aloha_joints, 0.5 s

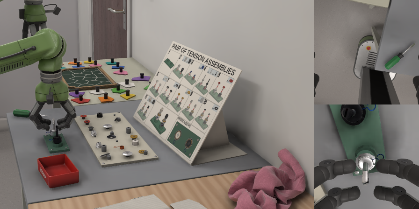R joints -12 -23 35 90 140 125 -23, 386 -118 32, 1 7 -100, -99 14 0, 21, tips 19 -19 131, 18 18 130, -18 16 130, -18 -16 130. L joints 0 -51 88 79 110 159 -148, 369 198 201, -1 0 -100, 20 -98 0, 126, tips 18 74 147, 18 -74 147, -18 -74 147, -18 74 147. Torso joints 802. Base. Camera 261 -1535 587, 28 90 -32, 96 -29 2
[0.000, -0.888, 1.536, 1.385, 1.926, 2.773, -2.581, 1.00, 0.018, 0.074, 0.147, 0.018, -0.074, 0.147, -0.018, -0.074, 0.147, -0.018, 0.074, 0.147, -0.205, -0.403, 0.607, 1.573, 2.436, 2.187, -0.408, 0.17, 0.019, -0.019, 0.131, 0.018, 0.018, 0.130, -0.018, 0.016, 0.130, -0.018, -0.016, 0.130, 0.802, 0.000, 0.000, 0.000]

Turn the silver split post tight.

[0.000, -0.887, 1.535, 1.385, 1.926, 2.773, -2.581, 1.00, 0.018, 0.074, 0.147, 0.018, -0.074, 0.147, -0.018, -0.074, 0.147, -0.018, 0.074, 0.147, -0.201, -0.485, 0.758, 1.467, 2.398, 2.231, -1.493, 0.15, 0.018, -0.018, 0.131, 0.018, 0.018, 0.130, -0.018, 0.017, 0.130, -0.018, -0.017, 0.130, 0.802, 0.000, 0.000, 0.000]
